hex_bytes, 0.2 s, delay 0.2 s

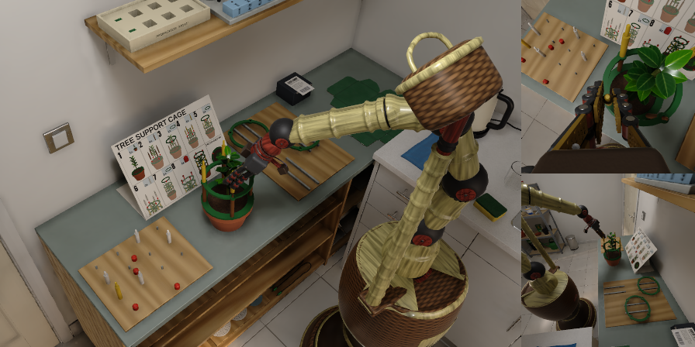R -16 1157 1001, -49 86 13, 25 0 97, 12. Camera 1463, 5 75 66, 100 -6 0

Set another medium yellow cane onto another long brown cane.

7EA805834800800800FF5
